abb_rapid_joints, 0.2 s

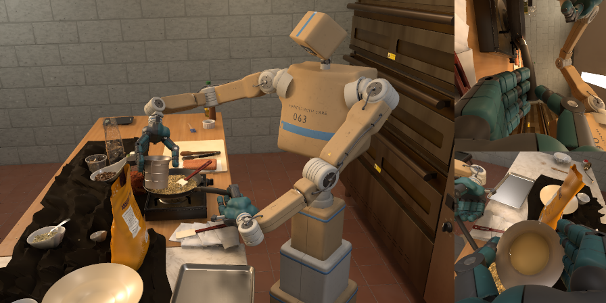R joints 6 71 88 109 -64 25, 541 -459 291, 49 57 -66, 82 -57 12, 113, tips 0 -74 180, 43 65 183, 14 65 183, -14 65 183, -43 65 183. L joints 42 -11 30 -99 103 -112, 401 -185 166, -55 -83 0, -1 1 100, 8, tips 0 23 180, 43 -11 183, 14 -11 183, -14 -11 183, -43 -11 183. Torso joints 738. Camera 1466 777 953, -68 -62 -38, -67 75 -3
T_ROB_R: MoveAbsJ [6.5,71.0,88.4,109.3,-64.5,24.8], vmax, fine, tool0;
T_ROB_R: g_MoveTo 113.5;
T_ROB_R: Set_thumb [0.0,-73.9,180.2];
T_ROB_R: Set_index [42.7,65.3,183.4];
T_ROB_R: Set_middle [14.2,65.4,183.4];
T_ROB_R: Set_ring [-14.2,65.3,183.4];
T_ROB_R: Set_little [-42.7,65.3,183.4];
T_ROB_L: MoveAbsJ [41.8,-10.8,29.5,-99.2,102.8,-112.5], vmax, fine, tool0;
T_ROB_L: g_MoveTo 8.4;
T_ROB_L: Set_thumb [0.0,23.1,179.5];
T_ROB_L: Set_index [42.7,-11.0,183.2];
T_ROB_L: Set_middle [14.2,-11.0,183.2];
T_ROB_L: Set_ring [-14.2,-11.1,183.2];
T_ROB_L: Set_little [-42.7,-11.0,183.2];
Set_torso [737.6];

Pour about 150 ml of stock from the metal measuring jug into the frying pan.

T_ROB_R: MoveAbsJ [3.5,70.8,88.5,114.4,-62.4,16.9], vmax, fine, tool0;
T_ROB_R: g_MoveTo 98.7;
T_ROB_R: Set_thumb [0.0,-51.4,181.9];
T_ROB_R: Set_index [42.7,55.7,183.9];
T_ROB_R: Set_middle [14.2,55.2,184.2];
T_ROB_R: Set_ring [-14.2,55.2,184.3];
T_ROB_R: Set_little [-42.7,55.7,183.9];
T_ROB_L: MoveAbsJ [41.8,-10.8,29.5,-99.2,102.9,-112.4], vmax, fine, tool0;
T_ROB_L: g_MoveTo 0.0;
T_ROB_L: Set_thumb [0.0,10.2,175.0];
T_ROB_L: Set_index [42.7,-4.0,180.2];
T_ROB_L: Set_middle [14.2,-2.0,179.2];
T_ROB_L: Set_ring [-14.2,-1.1,178.2];
T_ROB_L: Set_little [-42.7,-4.0,180.2];
